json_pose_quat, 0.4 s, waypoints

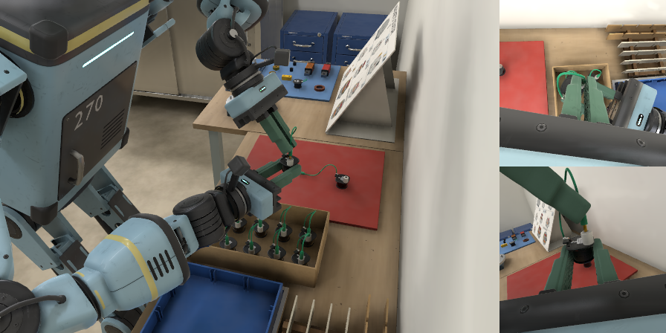R 503 -21 184, 51 86 0, 86 -51 2, 25. L 501 -28 240, 61 -18 -77, -28 -96 0, 6. Base. Camera 644 -654 667, -26 76 -60, 95 30 -4
{"right": {"position": [0.503, -0.021, 0.184], "rotation": [0.342, -0.612, -0.355, -0.618], "gripper": 0.025}, "left": {"position": [0.501, -0.028, 0.240], "rotation": [0.049, 0.931, -0.133, 0.337], "gripper": 0.006}, "base": [0.000, 0.000, 0.000]}

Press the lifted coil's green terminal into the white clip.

{"right": {"rotation": [0.342, -0.612, -0.355, -0.619], "gripper": 0.000}, "left": {"position": [0.501, -0.027, 0.214], "rotation": [0.049, 0.932, -0.133, 0.334], "gripper": 0.000}}
